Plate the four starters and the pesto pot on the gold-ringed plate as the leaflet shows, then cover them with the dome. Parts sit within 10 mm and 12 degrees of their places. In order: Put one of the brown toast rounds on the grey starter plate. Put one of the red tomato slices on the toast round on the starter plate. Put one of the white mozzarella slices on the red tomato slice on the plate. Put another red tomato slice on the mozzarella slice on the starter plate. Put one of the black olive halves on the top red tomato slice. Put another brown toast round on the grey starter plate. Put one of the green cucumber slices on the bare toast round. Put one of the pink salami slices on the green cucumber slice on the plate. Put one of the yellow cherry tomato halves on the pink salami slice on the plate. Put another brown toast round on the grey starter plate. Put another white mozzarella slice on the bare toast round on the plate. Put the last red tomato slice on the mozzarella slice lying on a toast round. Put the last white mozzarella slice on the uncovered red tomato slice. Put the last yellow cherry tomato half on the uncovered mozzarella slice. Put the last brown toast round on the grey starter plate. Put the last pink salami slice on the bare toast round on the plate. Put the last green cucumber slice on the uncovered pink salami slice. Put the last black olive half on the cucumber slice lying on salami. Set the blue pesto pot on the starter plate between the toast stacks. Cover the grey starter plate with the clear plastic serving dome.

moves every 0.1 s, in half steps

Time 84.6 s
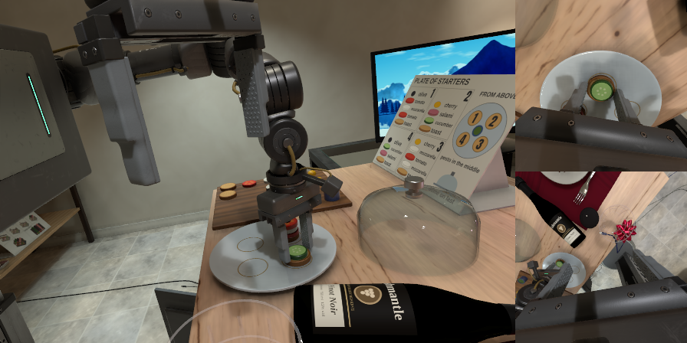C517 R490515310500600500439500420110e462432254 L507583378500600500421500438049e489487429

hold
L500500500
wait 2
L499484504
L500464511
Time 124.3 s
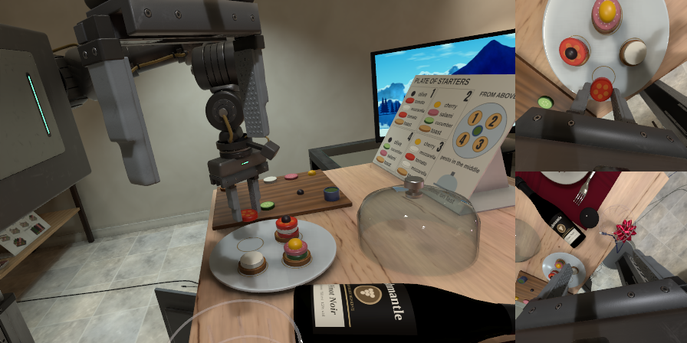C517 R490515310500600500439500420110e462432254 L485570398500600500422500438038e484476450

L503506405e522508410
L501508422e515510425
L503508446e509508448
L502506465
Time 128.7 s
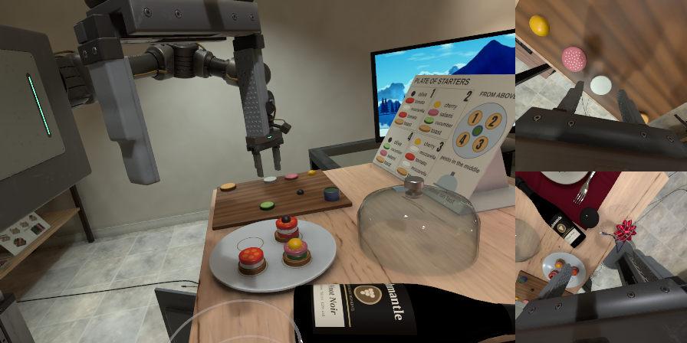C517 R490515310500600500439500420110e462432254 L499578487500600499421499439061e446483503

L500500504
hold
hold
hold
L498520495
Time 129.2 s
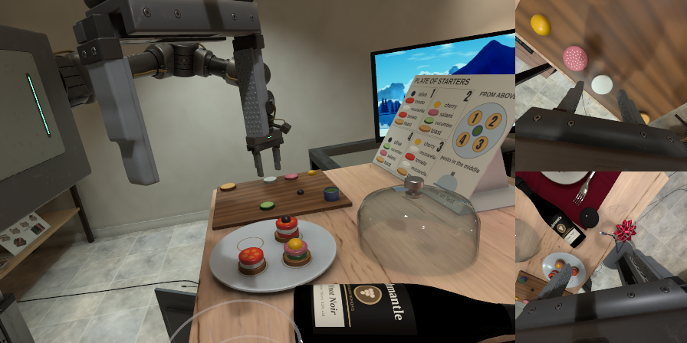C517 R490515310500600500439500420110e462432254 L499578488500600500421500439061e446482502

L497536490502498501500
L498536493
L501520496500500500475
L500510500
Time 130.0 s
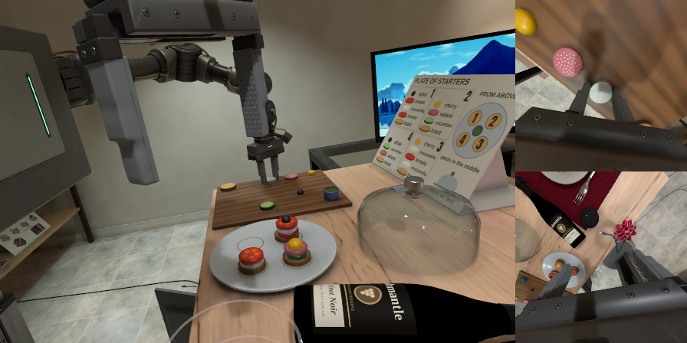C517 R489515310500600500439500420110e462432254 L499585487500600500421500438039e448485501

L501498498
L500488489
L496476475
L493470450
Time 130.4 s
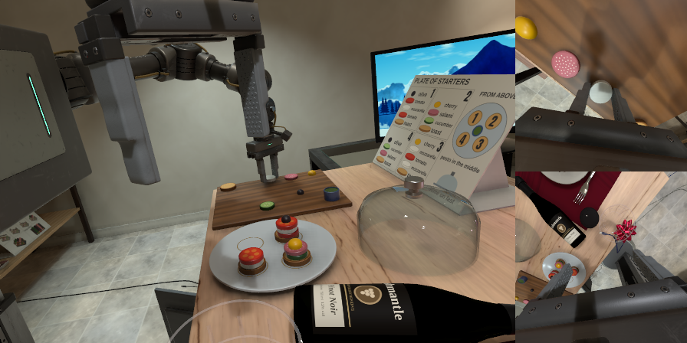C517 R490515310500600500439500420110e462432254 L498582483500600500421500438039e448484501

L490468428
L489470409
L489476398
L488480393
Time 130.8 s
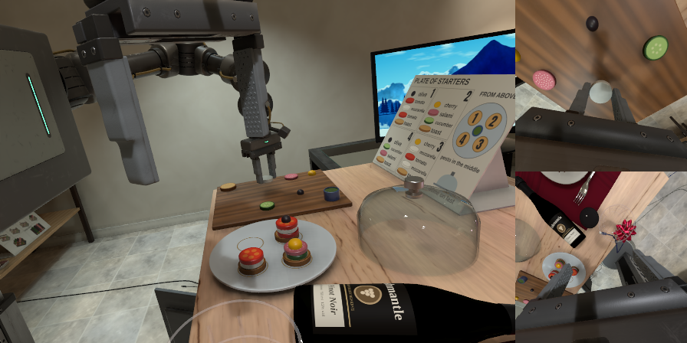C517 R490515310500600500439500420110e462432254 L496576464500600501421500438039e452482498

L487482395
L486484393
L486486393e551486448
L486488393
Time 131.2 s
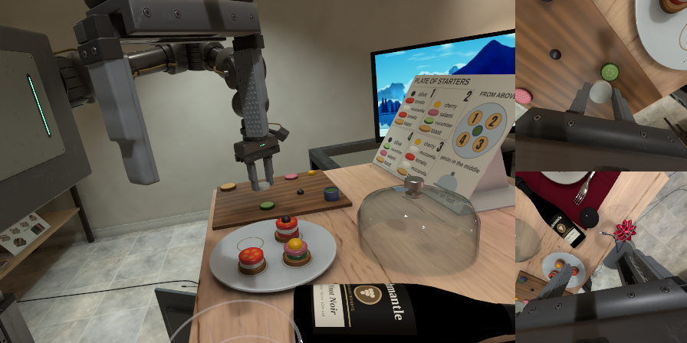C517 R490515310500600500439500420110e462432254 L494574445500600501421500438039e461480489

L487488395
L487490391
L486492393
L487494391e553490413
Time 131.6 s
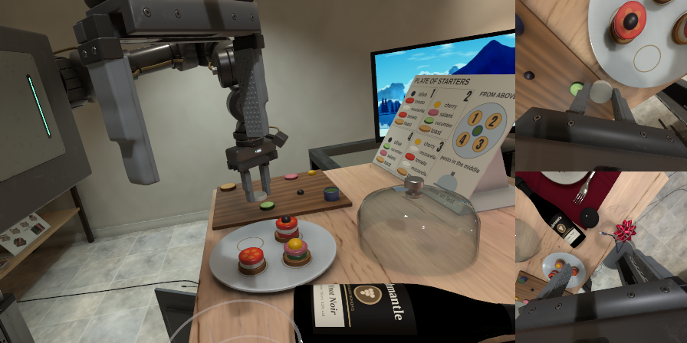C517 R490515310500600500439500420110e462432254 L491571420500600501421500438039e473479475

L487496391e550486405
L488496393e544478399
L486498393e538482397
L486500395e532492395
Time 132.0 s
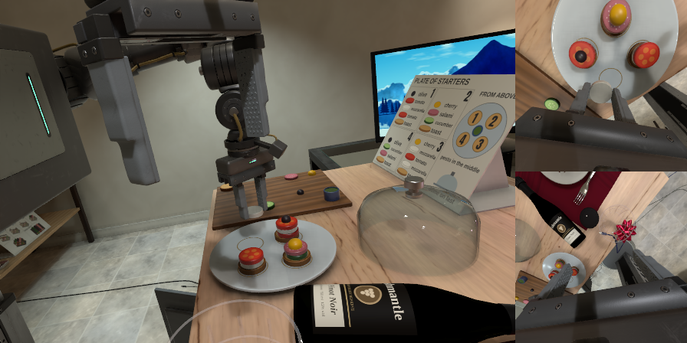C517 R490515310500600500439500420110e462432254 L488571398500600501421500438039e482475454

L486504395
L488506406
L490508422
L493508444
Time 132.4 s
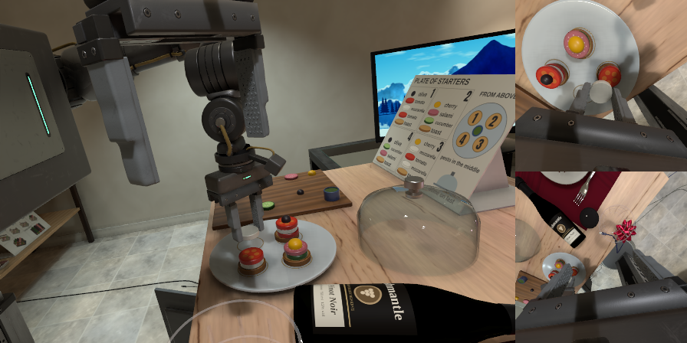C517 R490515310500600500439500420110e462432254 L486572381499600501421500438039e487476435

L494506464
L497504484
hold
hold
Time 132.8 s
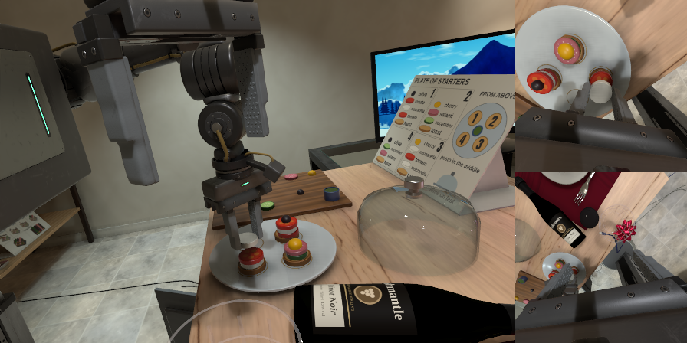C517 R490515310500600500439500420110e462432254 L485573376500600500421500438039e488478431

hold
L500498500
hold
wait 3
L503514497
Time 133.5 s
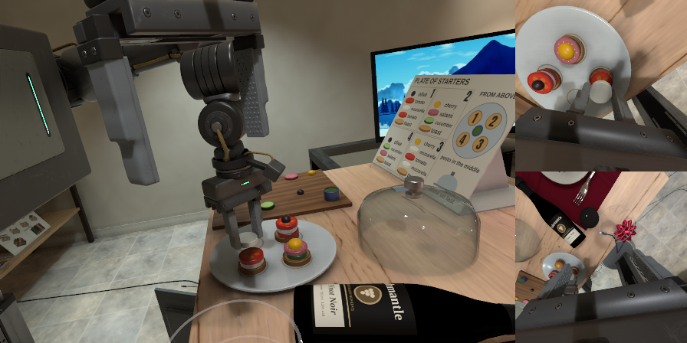C517 R490515310500600500439500420110e462432254 L485573376500600500421500438039e487478431

L506528496
L505528498
L503518499
L500510500
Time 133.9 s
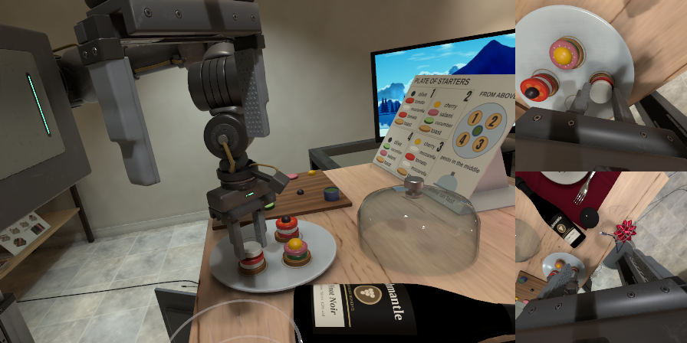C517 R490515310500600500439500420110e462432254 L486578376499600500421500438039e488482430

L497504501501500498513
hold
L500500500
hold
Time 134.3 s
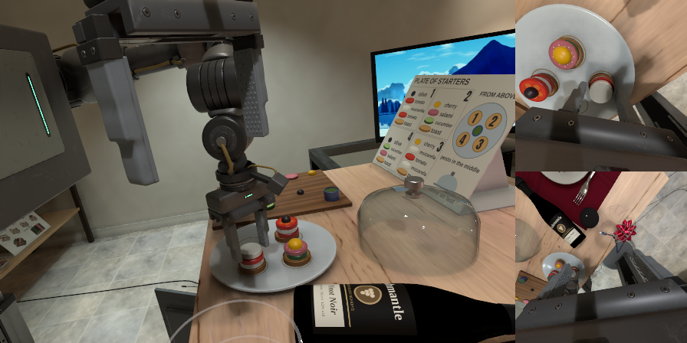C517 R490515310500600500439500420110e462432254 L486578376500600501421501438052e488482430

hold
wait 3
L497500501
hold
hold
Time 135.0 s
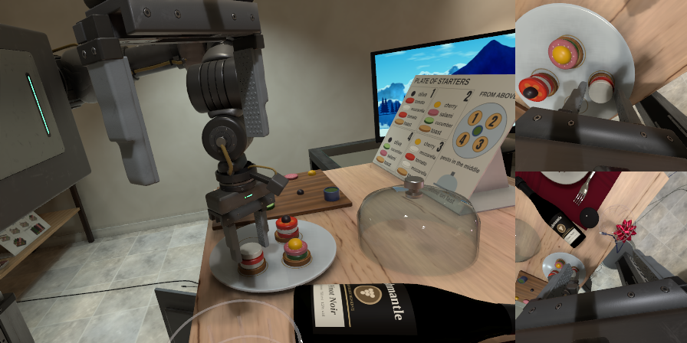C517 R490515310500600500439500420110e462432254 L486579376500600501421501438052e488482430

L500500500
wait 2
L501482503
L503464510500500500492e495466513
L510446529e490452533
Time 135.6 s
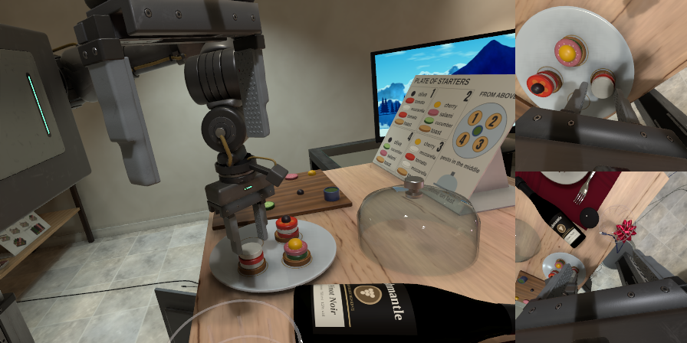C517 R490515310500600500439500420110e462432254 L487574377500600501421501438043e488479431

L520442550e486450556
L530450575e481460580
L538464593e476470594
L543478603e472480592
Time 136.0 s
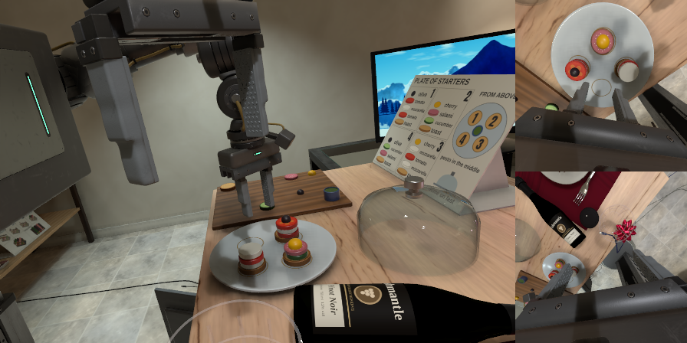C517 R489515310500600500439500420110e462432254 L492565391500600500421500438044e484471445

L544488606500500500500e469488589
L542496605
L542500607
L542508607
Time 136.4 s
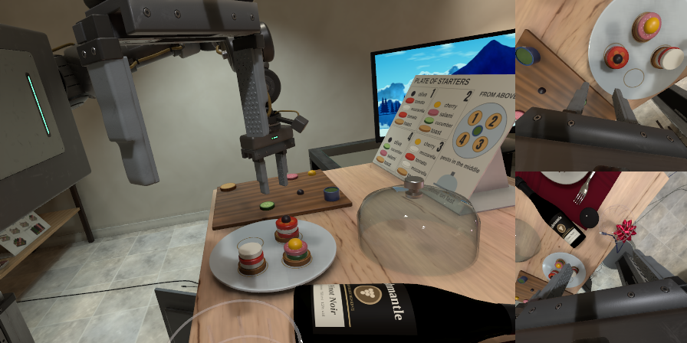C517 R490515310500600500439500420110e462432254 L501564413500600500421500438044e477470463

L544510606500500500500
L543514608e472510552
L542514605e473504545
L542516605
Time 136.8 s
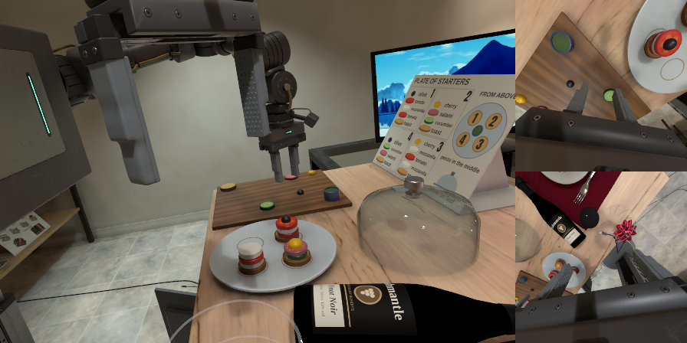C517 R490515310500600500439500420110e462432254 L510566435500600500421499438044e471472475

L542518605
L542522605
L543522603
L545522604
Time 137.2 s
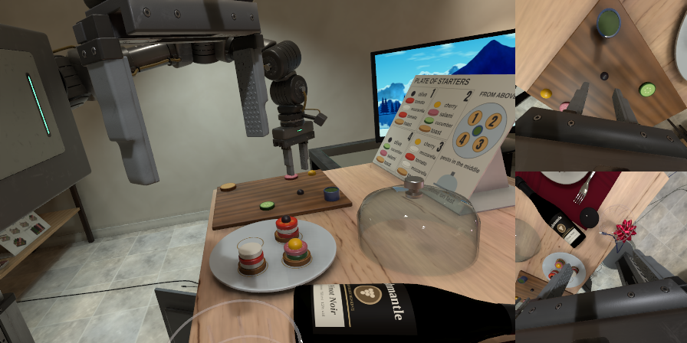C517 R490515310500600500439500420110e462432254 L520571459500600499421499438044e468476480

L545524604
L543526603
L542526601e515542488
L538524588e522548476
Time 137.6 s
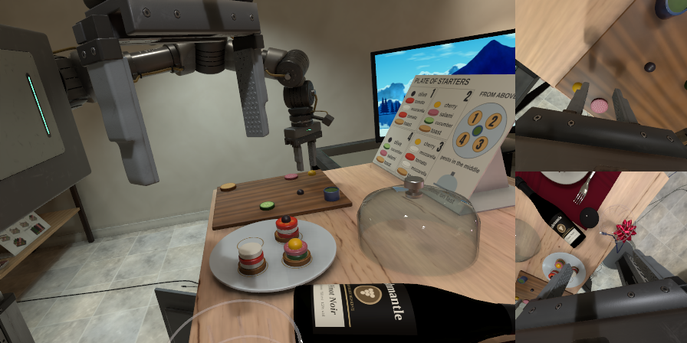C517 R490515310500600500439500420110e462432254 L528576480500600499421499438044e470482479

L530522575e524546468
L523514553e524538468
L516508532
L508504514
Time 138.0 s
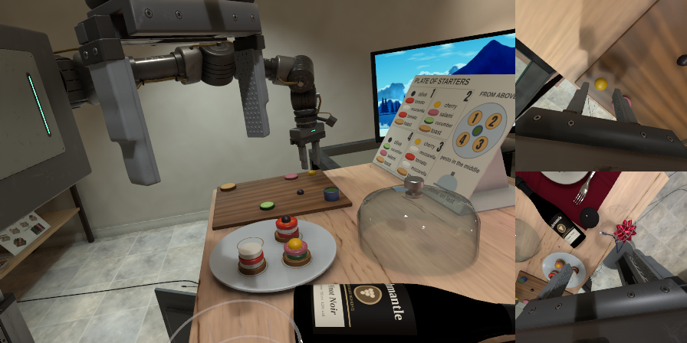C517 R490515310500600500439500420110e462432254 L532579490500600499421500438044e475490473

hold
hold
hold
hold
hold
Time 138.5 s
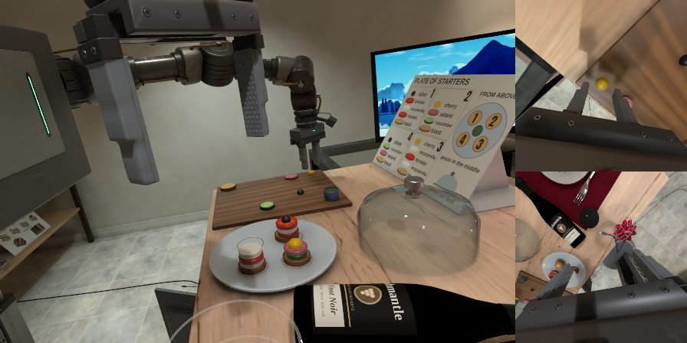C517 R490515310500600500439500420110e462432254 L533579491500600500421500438044e475491473

hold
L501498498
hold
hold
hold
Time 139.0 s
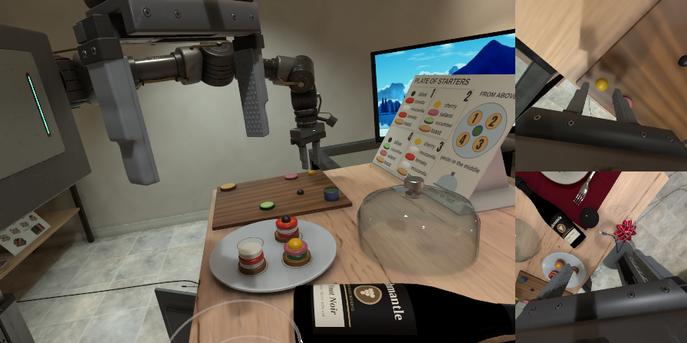C517 R490515310500600500439500420110e462432254 L533579490500600500421500438044e475491473

L501518498
L500532496
L499532497
L500518500500500500477
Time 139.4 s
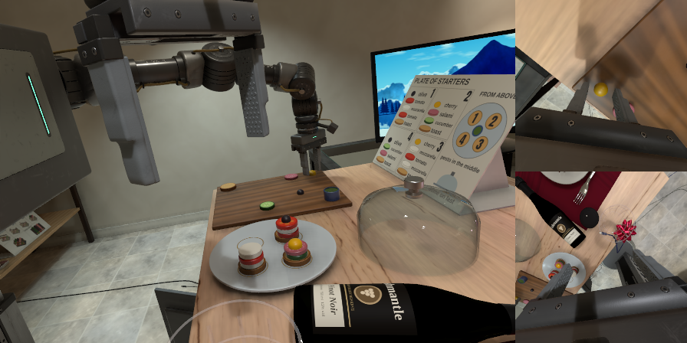C517 R490515310500600500439500420110e462432254 L533584490500600500421500438044e476494472

L500510500
hold
hold
hold
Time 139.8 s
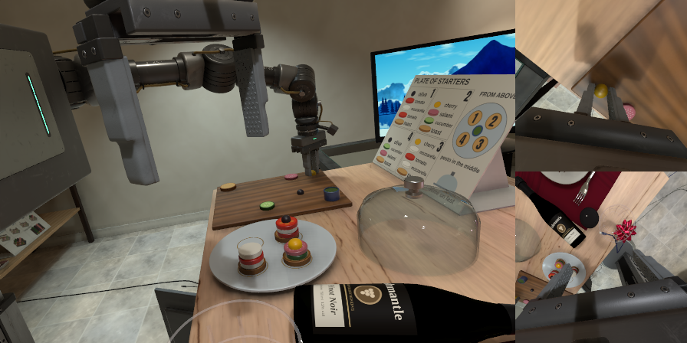C517 R490515310500600500439500420110e462432254 L533585490500600500421500438024e476495471

L500500500
L498498499
L495488490
L490476475
L481470454
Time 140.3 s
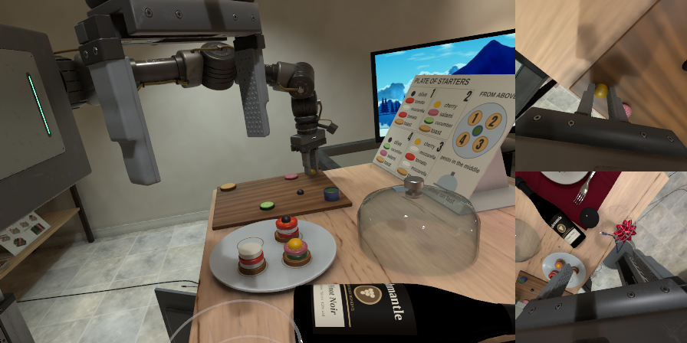C517 R490515310500600500439500420110e462432254 L532583488500600500421500438023e474492474

L471470434
L465468417
L460472406
L458476401
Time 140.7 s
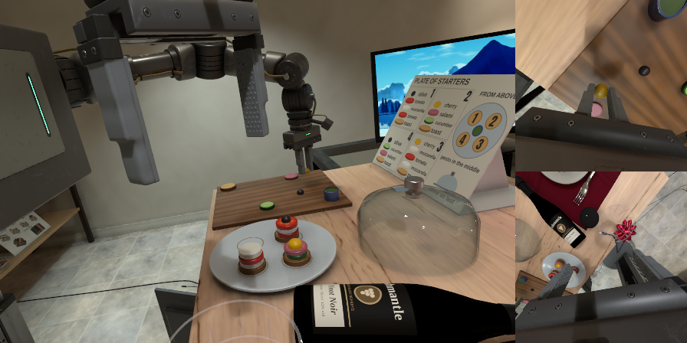C517 R489515310500600500439500420110e462432254 L525577472500600500421501438023e469486482

L458480399e493480506
L459482397e503470492
L458484399e511470481
L457484397e515478476
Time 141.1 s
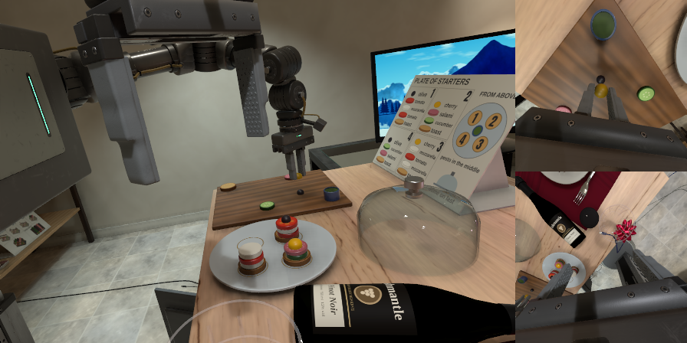C517 R490515310500600500439500420110e462432254 L517573451501600500421501438023e469481481

L458488399e519490473
L457490397e524492464
L456490399e525476454
L458490399e528476448
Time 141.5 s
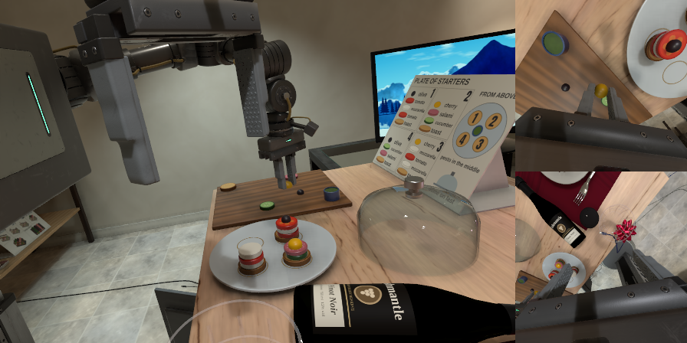C517 R490515310500600500439500420110e462432254 L509571433501600500421501438023e473477474

L456490399e530484443
L456492399
L458496399
L458498399
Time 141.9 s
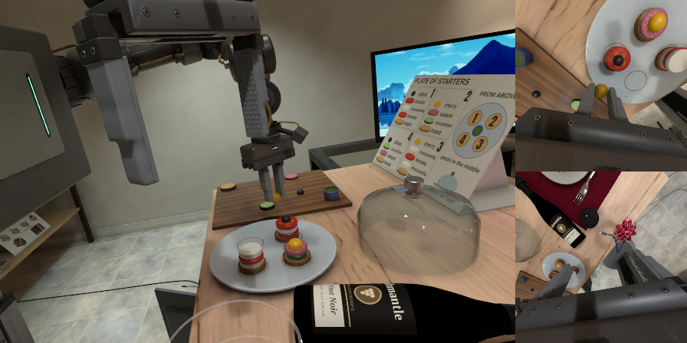C517 R489515310500600500439500420110e462432254 L499569410500600500421500438023e479476461

L458498399
L458498399e527496416
L458502401
L462506411
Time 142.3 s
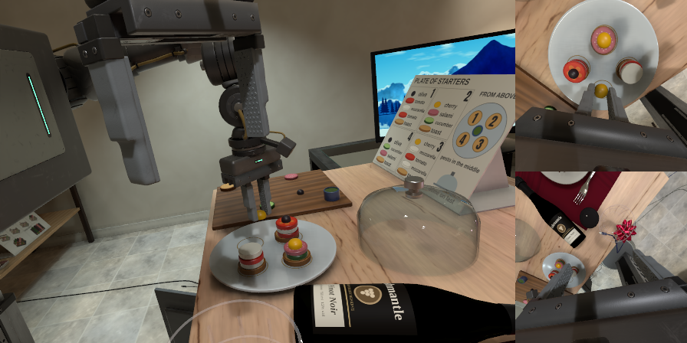C517 R490515310500600500439500420110e462432254 L492569391500600500421500438023e485476444

L468508426
L478506449
L486506467
L495502485
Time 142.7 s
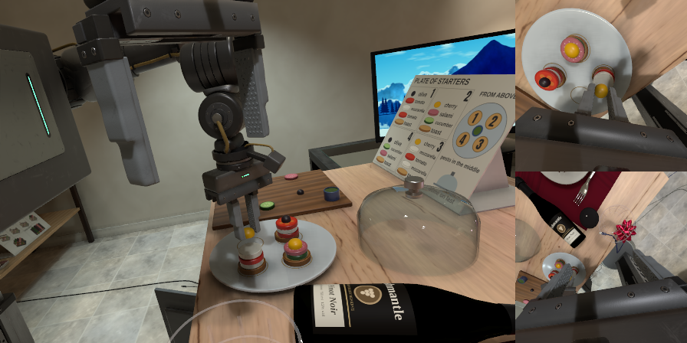C517 R490515310500600500439500420110e462432254 L486570378500600500421500438023e487478433

hold
hold
hold
hold
L501516498
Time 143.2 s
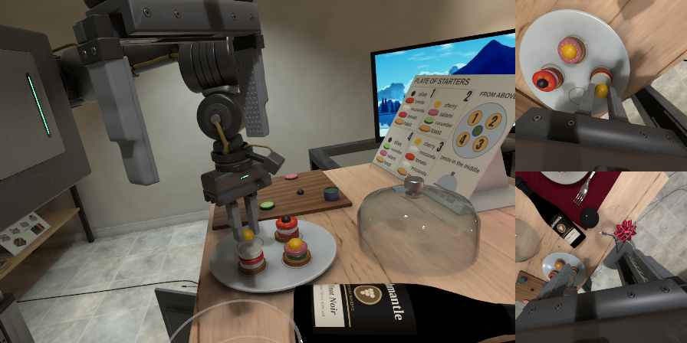C517 R490515310500600500439500420110e462432254 L486570376500600500421500438023e487478432

L501530498
L501530498
L500520500
L500510500
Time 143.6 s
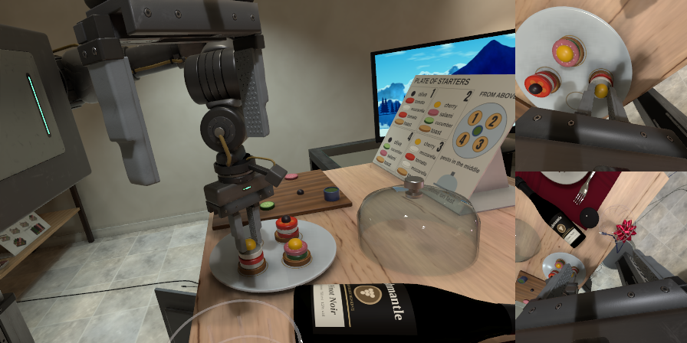C517 R490515310500600500439500420110e462432254 L486575376500600500421500438023e488482431

L500506500500500500511
hold
hold
hold
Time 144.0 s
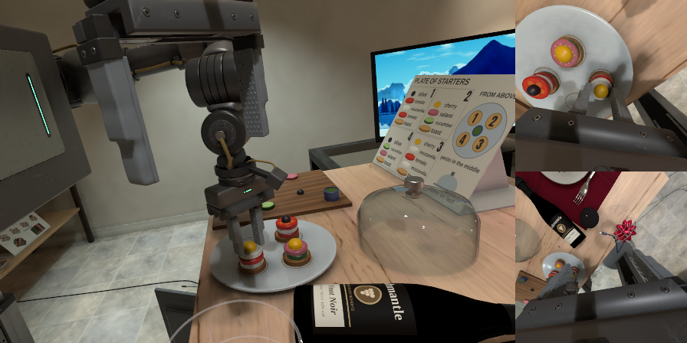C517 R490515310500600500439500420110e462432254 L486576376500600500421500438034e488483431

hold
hold
L499480504
L497460508500500500528e495460509
L495440524e486424520
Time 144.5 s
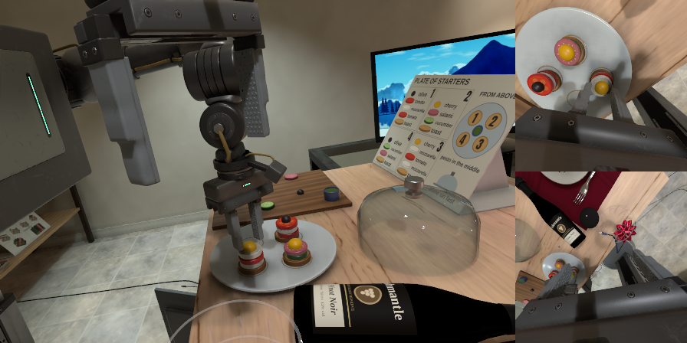C517 R490515310500600500439500420110e462432254 L486572377500600500421500438035e488479432

L490432543e480420542
L484438571e475438574
L479454597e470460600
L478474611e464476608
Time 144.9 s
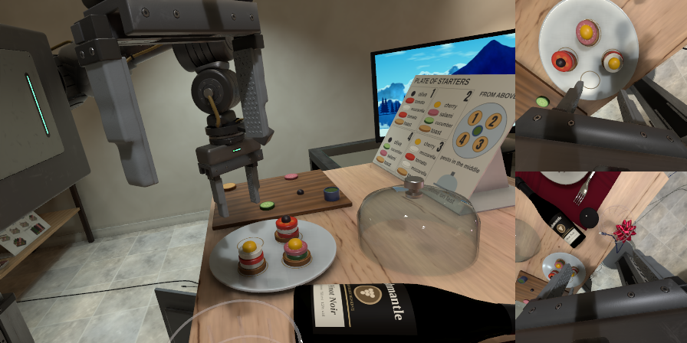C517 R489515309500600500439500420110e462432254 L483560390500600500421500438062e482466446

L477490613
L477502615
L477508615
L477514615
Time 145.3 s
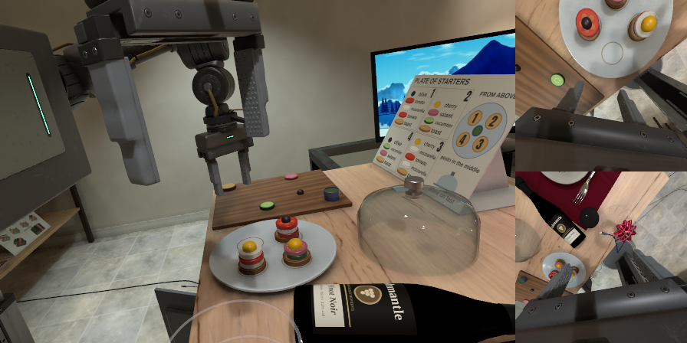C517 R490515310500600500439500420110e462432254 L478560414500600500421500438062e473466469

L477520615e433520605
L478524611e427520599
L478526613
L478526611
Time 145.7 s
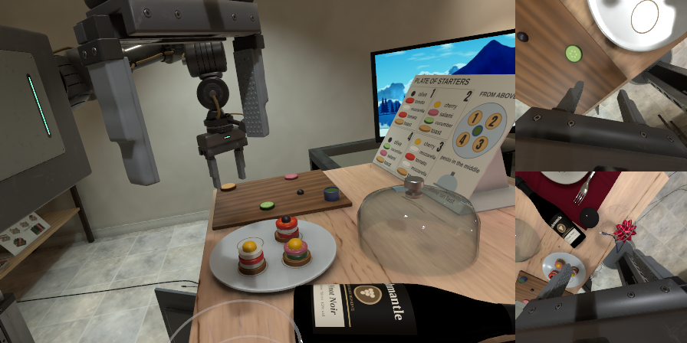C517 R490515310500600500439500420110e462432254 L474564434500600499421500438062e458471491

L476528611
L476532611
L478534611e403534567
L478534611e403532556
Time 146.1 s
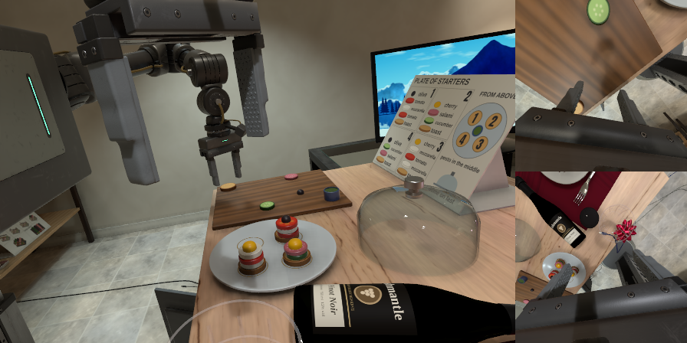C517 R490515310500600500439500420110e462432254 L469571460500600499421499438062e438479507

L480534608501498498500e404536548
L481530597e414538537
L483524581
L488518555
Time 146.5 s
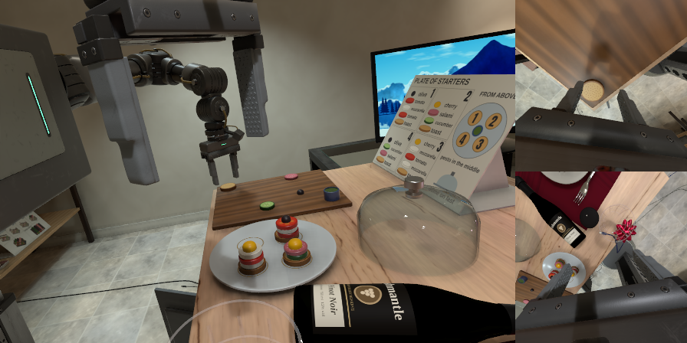C517 R489515310500600500439500420110e462432254 L465577480500600499422500438062e420486515

L494510534
L498504516
hold
hold
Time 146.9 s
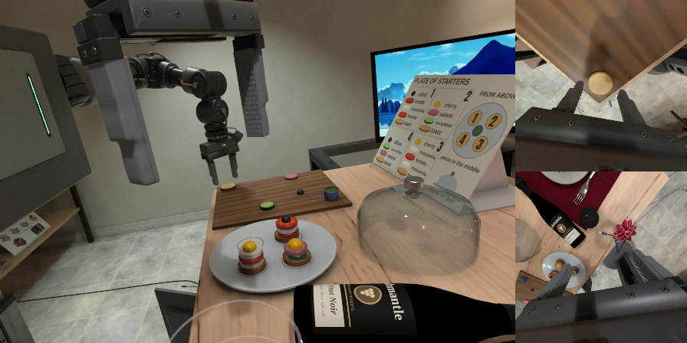C517 R490515310500600500439500420110e462432254 L464579485500600500422500438062e417488516

hold
L504518500502502501497
L506532500
L506532500
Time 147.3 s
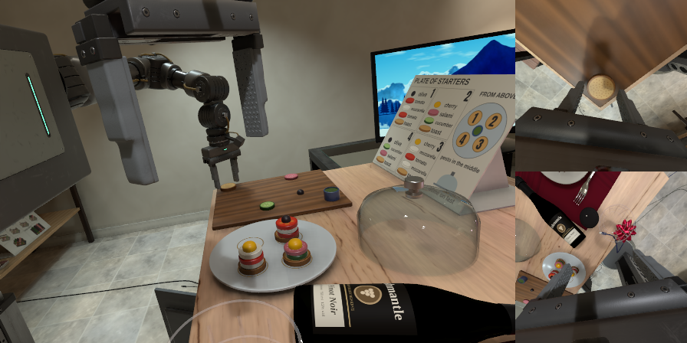C517 R490515310500600500439500420110e462432254 L465583485500600500421500439059e419488515

L504520500500500500497
L500510500
L498504499500500500497
hold
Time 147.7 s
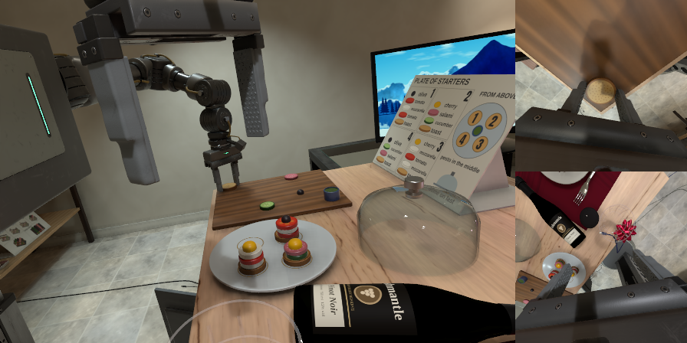C517 R489515310500600500439500420110e462432254 L465585485500600501421500439053e420489515

L498500499500500500497
L500500500
L500500500500500500497
hold
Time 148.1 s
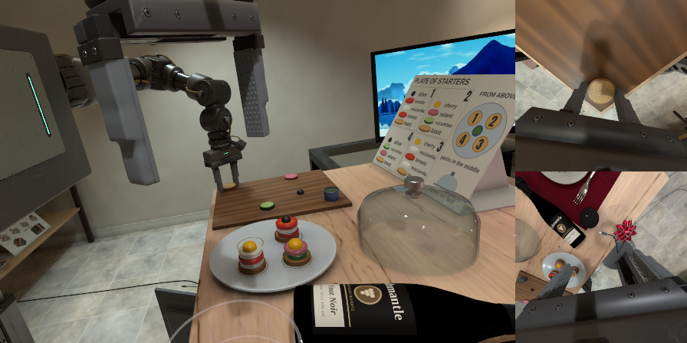C517 R490515310500600500439500420110e462432254 L465585485500600501421500439049e420489515

L501498498
L502486490500500500497
L505474476
L509466452
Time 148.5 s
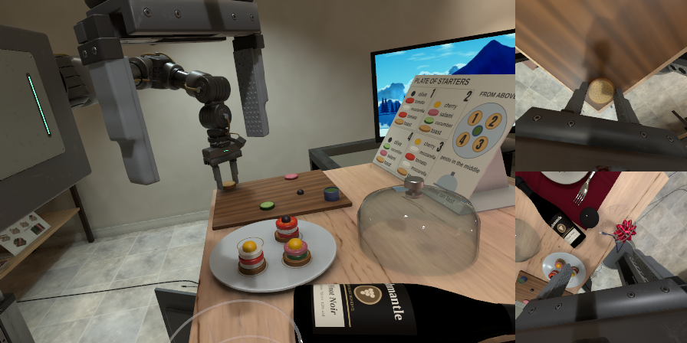C517 R490515310500600500439500420110e462432254 L466581482500600501421500438047e421488515

L515462431500500500497
L520464411e569468474
L522468399e587466460
L522472395e592468453
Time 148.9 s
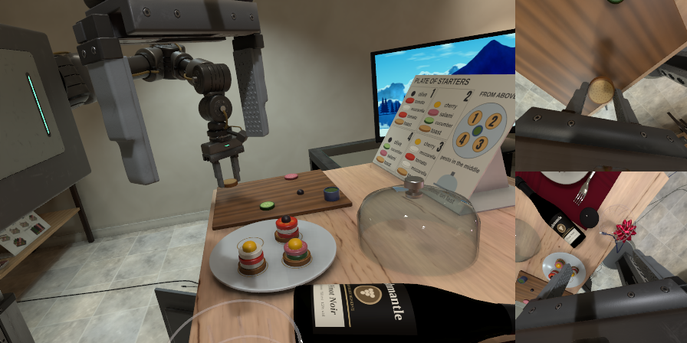C517 R489515310500600500439500420110e462432254 L469575466500600501421500439045e435483509

L522476395500500500497e593474445
L522480395e594474435
L520482392e593476428
L521484391e590478418
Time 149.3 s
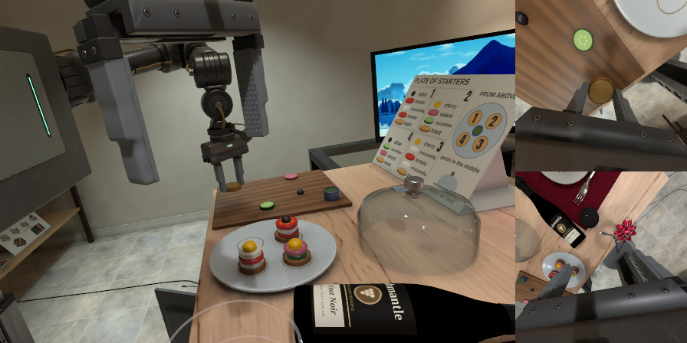C517 R489515310500600500439500420110e462432254 L474570441500600501421501438044e455477495

L521486391e584482416
L524488389e581484408
L523490391e572488403
L520496392499500502497e564492402
